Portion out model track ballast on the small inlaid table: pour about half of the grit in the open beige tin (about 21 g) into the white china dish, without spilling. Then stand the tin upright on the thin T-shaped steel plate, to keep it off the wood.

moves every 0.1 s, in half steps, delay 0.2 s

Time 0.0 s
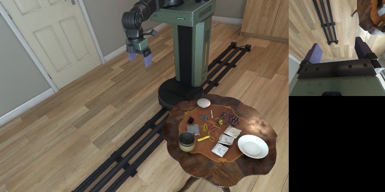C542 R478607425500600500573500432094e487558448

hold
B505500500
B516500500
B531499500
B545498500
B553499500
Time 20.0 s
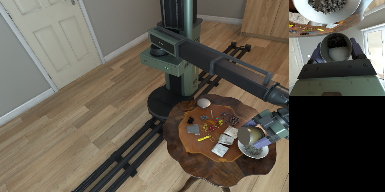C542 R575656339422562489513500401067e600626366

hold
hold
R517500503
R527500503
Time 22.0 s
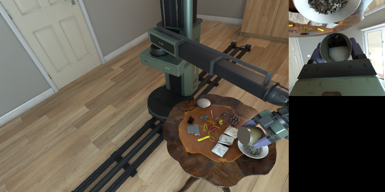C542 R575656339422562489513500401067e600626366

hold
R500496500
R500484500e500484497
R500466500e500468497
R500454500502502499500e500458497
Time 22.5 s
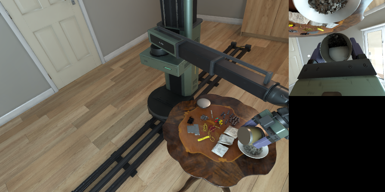C542 R575656339422562489513500401067e600626366

R500452500e500456497
R500458500500500500500e500458500
R500472500e498472501
hold
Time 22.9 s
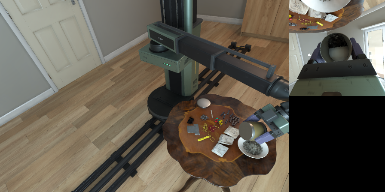C542 R575647339422562491512500401067e600617365

hold
hold
hold
R497512500500500490500
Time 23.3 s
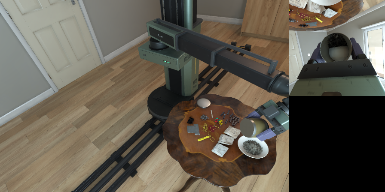C542 R575644339422562490513500401067e600614366

R496524501502498482500
R494532499503498473500
R493538497504500468500
R491540501505500465500
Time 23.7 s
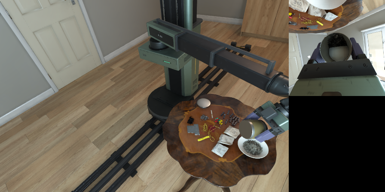C542 R574646339427567490513500401067e598614366

R490536503505500465500
R483532507505502465500
R476528515505502465500
R471524518505502465500
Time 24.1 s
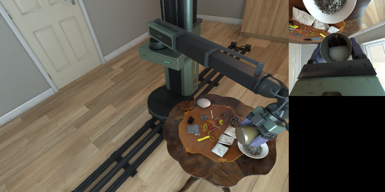C542 R573654339446584493513500401068e588614365

R471520521505500465500
R467516523505500465500
R464512525503502466500
R462510527503502466500
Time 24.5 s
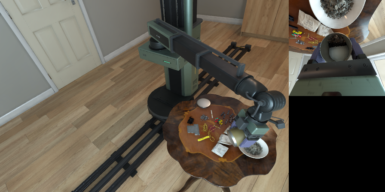C542 R567660343470595496512500401068e572614368

R462506529505502465500
R462502529505502465500
R462498529503502466500
R462494529503502466500
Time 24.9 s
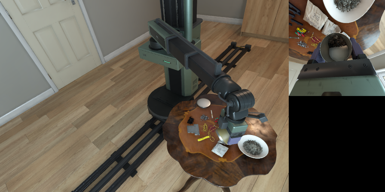C542 R559662349497600499511500401068e553613373

R463490531503500466500
R463486531503500466500
R463482531505502465500
R465478530505502465500
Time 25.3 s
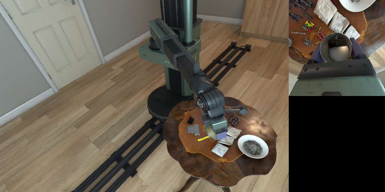C542 R550661356523597501510499400068e534613380

R466476529503502466500
R469472529503500466500
R472468527503500466500
R476466525503502466500
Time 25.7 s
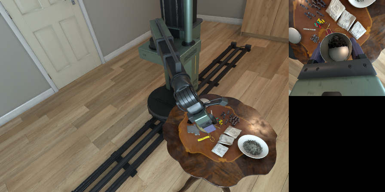C542 R543656362548587503508499400068e517613386

R477462523503502466500
R481458521503500466500
R487458519503500466500
R490464514503502473500
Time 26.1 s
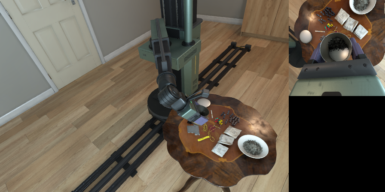C542 R537648368569572504507499400068e503613391

R494474509503500480500
R498486504502500489500
hold
hold
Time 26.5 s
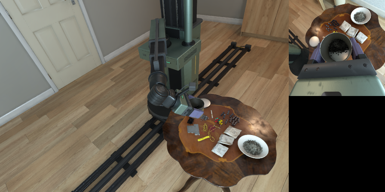C542 R534641372583556505506500400068e495613394

hold
R500500500
hold
hold
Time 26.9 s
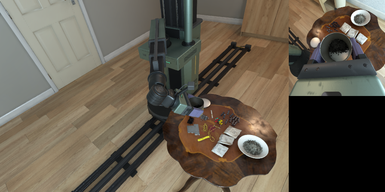C542 R534640372584555505506500400068e495613394

hold
hold
R500502500
R500508500e500508500
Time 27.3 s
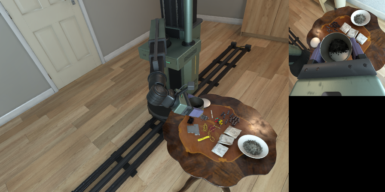C542 R534640372584555505506500400068e495613394

R500520500e500520500
R500534500e500534500
R500548500e502542499
R500556500e504544499
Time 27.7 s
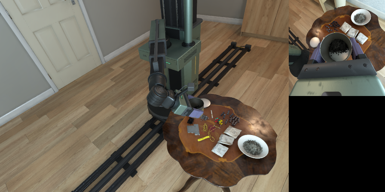C542 R534642372584555505506500400067e495616394

R500554500e503544500
R500552500e502542499
R500550500e502542499
R500550500e500542500
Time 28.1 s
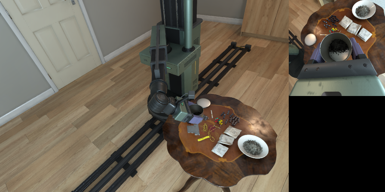C542 R534653372583556505506500400067e495625394

R500550500e500542500
R500548500e500542500
R500548500e500542500
R500542500e497542500
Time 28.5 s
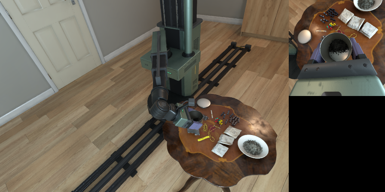C542 R534663372583556505506500400067e496635394

R500528500e497534500
R500512500e497516500
hold
hold
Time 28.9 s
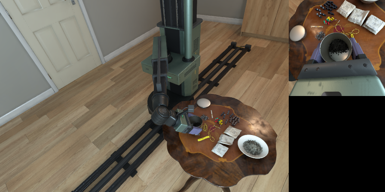C542 R534671372584555505506500400067e495645394

R500500500500500500527
hold
hold
hold
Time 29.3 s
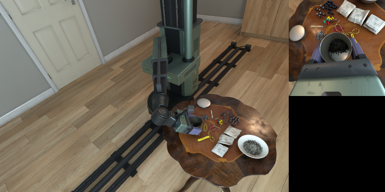C542 R534671372584554505506500400067e495645394

hold
hold
R494496499500500497500
R487486499500500490500
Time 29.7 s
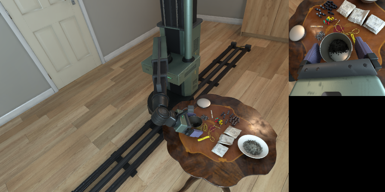C542 R534671372584554505506500400094e495645394

R477472499502500482500
R467460499502500472500
R462450498501500467500
R458444496502500464500
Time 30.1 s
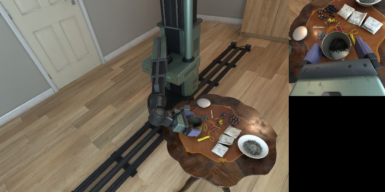C542 R531668372588548505506500400094e491645394

R458440496502500464500
R459440497503498466500
R462444498502498469500
R467454499500500473500
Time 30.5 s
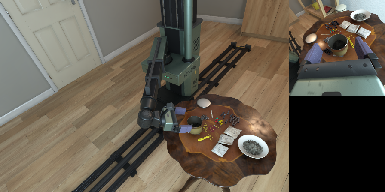C542 R523657371597524506506500400094e480645393

R477470499502500482500
R492486499
R499496498500500497500
R500498500
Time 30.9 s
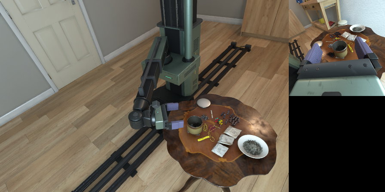C542 R515647371600505507507500400094e472645392

hold
hold
hold
hold
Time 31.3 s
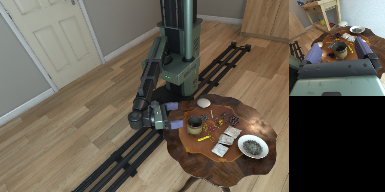C542 R515647370600504507507500400094e472645392

hold
hold
hold
hold
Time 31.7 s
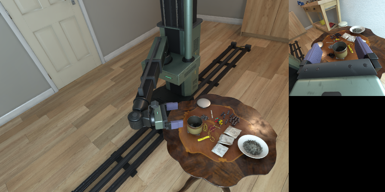C542 R515647370600504507507500400094e472645392

done
